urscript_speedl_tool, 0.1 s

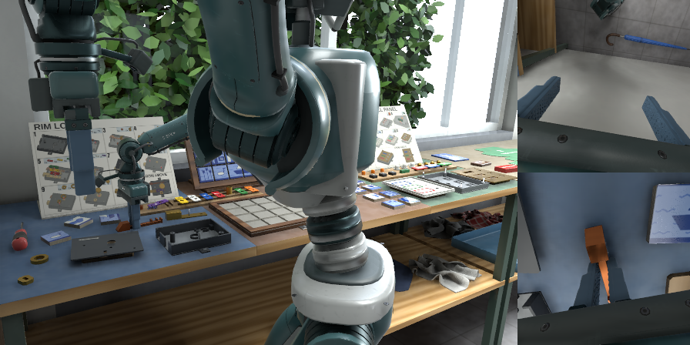R -339 439 1115, 1 100 0, -58 1 82, 12. L -217 133 507, 1 100 0, 43 0 -90, 110. Base. Camera 452, 0 25 97, 100 -2 0

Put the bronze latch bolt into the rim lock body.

speedl(in_tool([0.000, 0.000, 0.000, 0.00, 0.00, 0.00]), a=5) # right
rq_move(255) # right
speedl(in_tool([0.000, 0.000, 0.000, 0.00, 0.00, 0.00]), a=5) # left
rq_move(0) # left
set_base([0.000, 0.000, 0.00])
